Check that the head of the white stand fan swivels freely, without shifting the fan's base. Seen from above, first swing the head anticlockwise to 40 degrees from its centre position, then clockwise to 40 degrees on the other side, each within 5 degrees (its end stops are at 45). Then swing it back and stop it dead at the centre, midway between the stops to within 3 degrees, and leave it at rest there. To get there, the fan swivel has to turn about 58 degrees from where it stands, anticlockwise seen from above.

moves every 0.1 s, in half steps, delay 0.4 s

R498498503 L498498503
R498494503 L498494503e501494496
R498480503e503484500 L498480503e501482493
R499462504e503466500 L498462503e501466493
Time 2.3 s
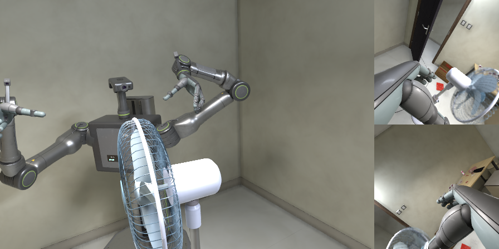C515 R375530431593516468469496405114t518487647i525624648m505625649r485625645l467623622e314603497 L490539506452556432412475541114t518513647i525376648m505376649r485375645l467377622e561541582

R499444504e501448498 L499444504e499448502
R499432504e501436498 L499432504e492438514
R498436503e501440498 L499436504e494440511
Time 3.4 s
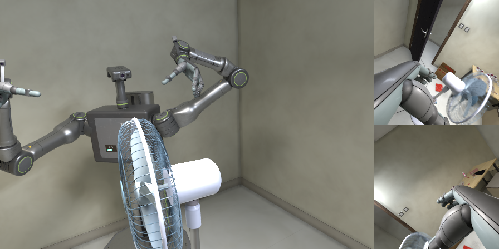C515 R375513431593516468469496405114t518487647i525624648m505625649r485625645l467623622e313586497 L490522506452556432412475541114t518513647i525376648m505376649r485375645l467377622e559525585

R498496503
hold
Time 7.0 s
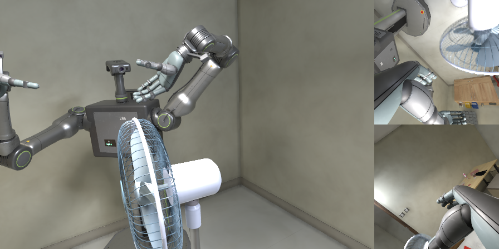C515 R375508431593516468469496405114t518487647i525624648m505625649r485625645l467623622e314581497 L461512454414501449525413457114t518513647i525376648m505375649r485375645l467377622e541495550

L488500467523484539500
L491502470523482539500
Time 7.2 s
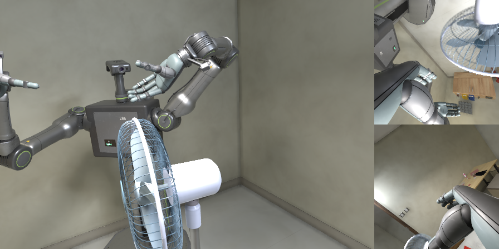C515 R375508431593516468469496405114t518487647i525624648m505625649r485625645l467623622e314581497 L460512450417495445537420452114t518513647i525376648m505375649r485375645l467377622e540495548

L493502474523482539500
L496502476523480536500
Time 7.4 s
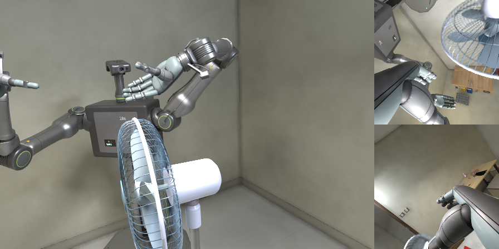C515 R375508431593516468469496405114t518487647i525624648m505625649r485625645l467623622e314581497 L458511446420490441547428449114t518513647i525376648m505375649r485375645l467377622e540495545

L498502480523480536500
L498502486523480536500
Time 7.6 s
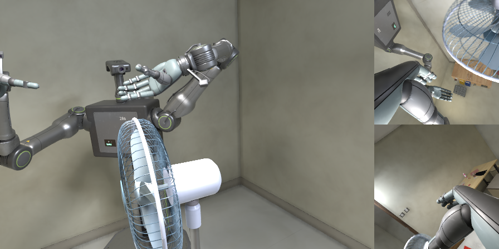C515 R375508431593516468469496405114t518487647i525624648m505625649r485625645l467623622e314581497 L458511442425485436558438447114t518513647i525376648m505375649r485375645l467377622e540496543

L499500492524478534500
L502500497523478532500
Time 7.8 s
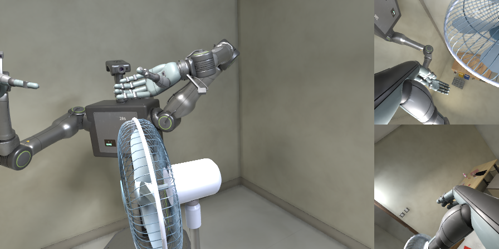C515 R375508431593516468469496405114t518487647i525624648m505625649r485625645l467623622e314581497 L457511439430481431567449446114t518513647i525376648m505375649r485375645l467377622e540497542

L505500504523476529500
L508500512524476527500
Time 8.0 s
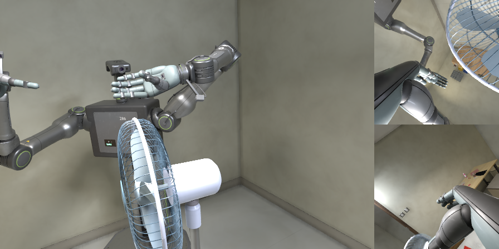C515 R375508431593516468469496405114t518487647i525624648m505625649r485625645l467623622e314581497 L457512436437479425575461447114t518513647i525376648m505375649r485375645l467377622e542498541

L509500517526476526500
L511498522527476524500
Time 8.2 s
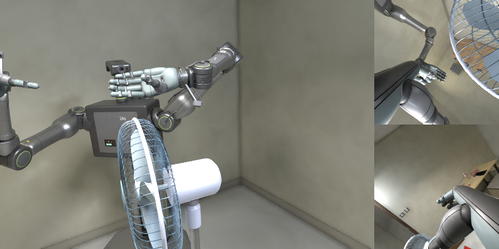C515 R375508431593516468469496405114t518487647i525624648m505625649r485625645l467623622e313581497 L458512434444478420582473450114t518513647i525376648m505375649r485375645l467377622e544500541

L513498523525476520500
L511498522526480516500
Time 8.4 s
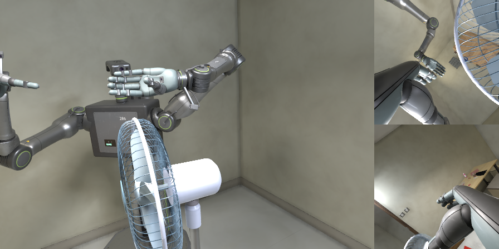C515 R375508431593516468469496405114t518487647i525624648m505625649r485625645l467623622e313581497 L458512434452479415588484455114t518513647i525376648m505375649r485375645l467377622e547503542

L512498517524482514500
L511496512523482513500e537620437
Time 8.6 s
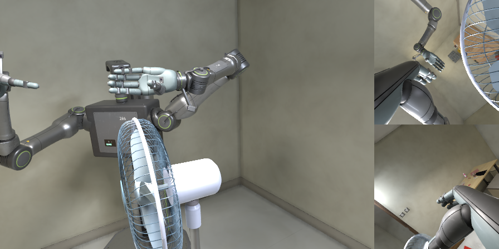C515 R375508431593516468469496405114t518487647i525624648m505625649r485625645l467623622e313581497 L459512434460482410592494461114t518513647i525376648m505375649r485375645l467377622e552509542

L508498509521484509500e524610432
L508498503522486507500e508586435
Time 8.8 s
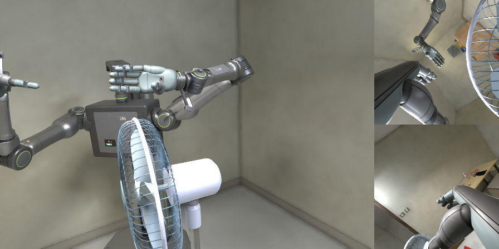C515 R375508431593516469469496405114t518487647i525624648m505625649r485625645l467623622e313581497 L461512435468487406595503467114t518513647i525376648m505375649r485375645l467377622e557517542

L507500501522488507500e499570438
L508498496524488509500
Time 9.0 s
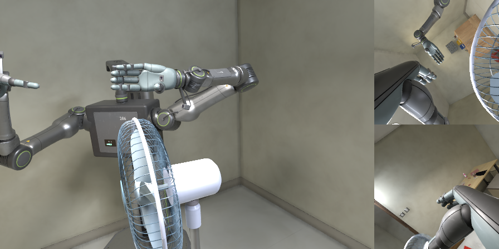C515 R376508431593517469469496405114t518487647i525624648m505625649r485625645l467623622e313581497 L462513436474493404596510473114t518513647i525376648m505375649r485375645l467377622e561525540

L508498493525490507500
L509498489527490508500
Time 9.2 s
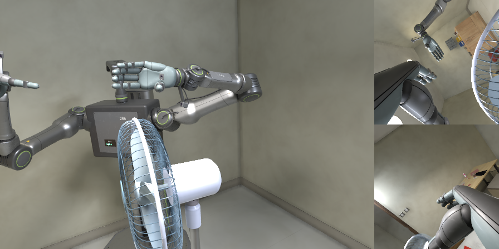C515 R375508431593517468469496405114t518487647i525624648m505625649r485625645l467623622e313581497 L463513437479498402597515479114t518513647i525376648m505375649r485375645l467377622e564536534

L509500489527492508500
L506500489527492508500
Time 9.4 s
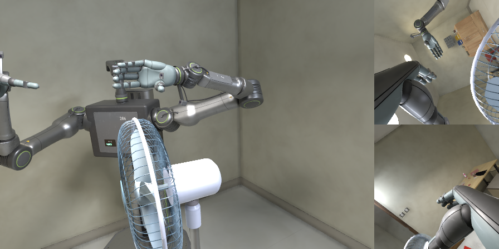C515 R375508431593516468469496405114t518487647i525624648m505625649r485625645l467623622e313581497 L464513436483505402597518484114t518513647i525376648m505375649r485375645l467377622e564541529

L506500489526492506500
L503500492523494506500
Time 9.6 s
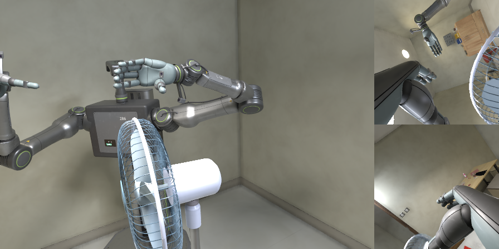C515 R375508431593516468469496405114t518487647i525624648m505625649r485625645l467623622e313581497 L465513435486512402597522489114t518513647i525376648m505375649r485375645l467377622e563546523

L502500491520496503500
L501500496513498503500
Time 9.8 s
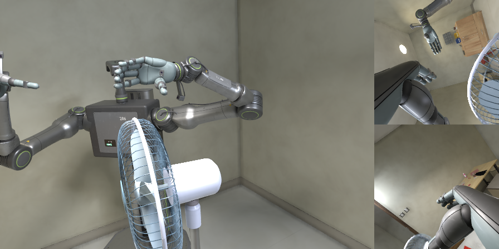C515 R375508431593516468469496405114t518487647i525624648m505625649r485625645l467623622e313581497 L466514434488519403597525493114t518513647i525376648m505375649r485375645l467377622e562550518

hold
hold
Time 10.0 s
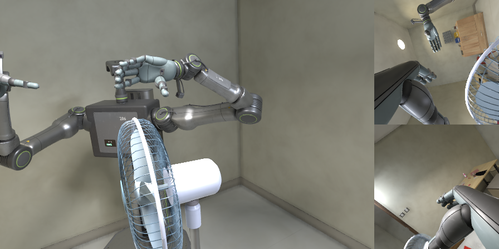C515 R375508431593516468469496405114t518487647i525624648m505625649r485625645l467623622e313581497 L467515433489527404596527497114t518513647i525376648m505375649r485375645l467377622e559553512

hold
hold
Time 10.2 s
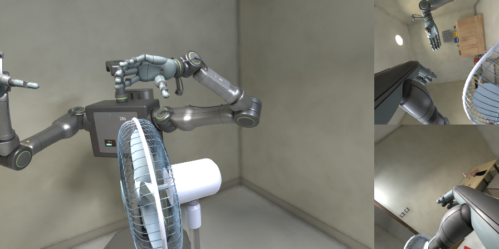C515 R375508431593516468469496405114t518487647i525624648m505625649r485625645l467623622e313581497 L467515432490533406596529500114t518513647i525376648m505375649r485375645l467377622e557555508

hold
L498496506
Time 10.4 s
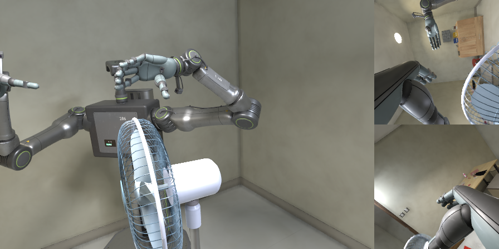C515 R375508431593516468469496405114t518487647i525624648m505625649r485625645l467623622e313581497 L467515431490536407596529501114t518513647i525376648m505375649r485375645l467377622e556555506

L498494506
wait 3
L500500500504500501500
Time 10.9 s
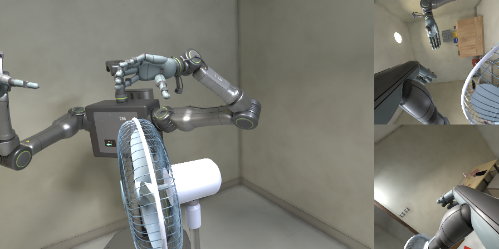C515 R375508431593516468469496405114t518487647i525624648m505625649r485625645l467623622e313581497 L467515432490536407596529501114t518513647i525376648m505375649r485375645l467377622e556555506

L501502498512500502500
L503504492523502503500
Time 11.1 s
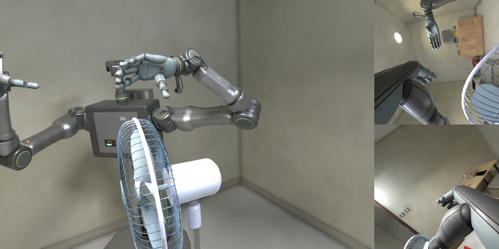C515 R375508431593516468469496405114t518487647i525624648m505625649r485625645l467623622e313581497 L467515432490536407596529501114t518513647i525376648m505375649r485375645l467377622e556555506

L504506485532502505500
L505508481539504506500
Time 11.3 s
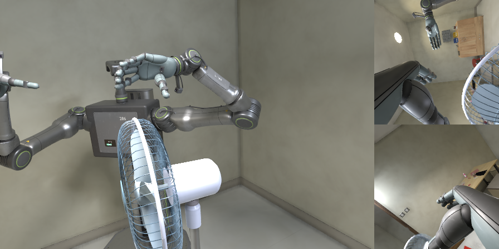C515 R375508431593516468469496405114t518487647i525624648m505625649r485625645l467623622e313581497 L467515432490536407596529501114t518513647i525376648m505375649r485375645l467377622e556555506

L504510483541504507500
L502508484543504506500
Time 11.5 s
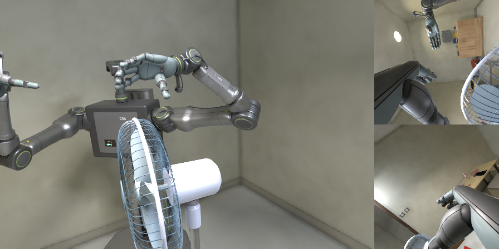C515 R375508431593516468469496405114t518487647i525624648m505625649r485625645l467623622e313581497 L468515431490539409595530503114t518513647i525376648m505375649r485375645l467377622e555556505

L501508486543502506500
L501508486543502506500
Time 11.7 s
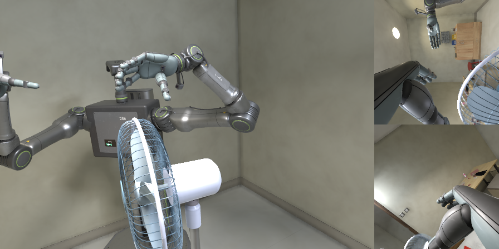C515 R375508431593516468469496405114t518487647i525624648m505625649r485625645l467623622e313581497 L468517430489548413595531505114t518513647i525376648m505375649r485375645l467377622e552557501

L500510484542502505500
L500512484542502505500
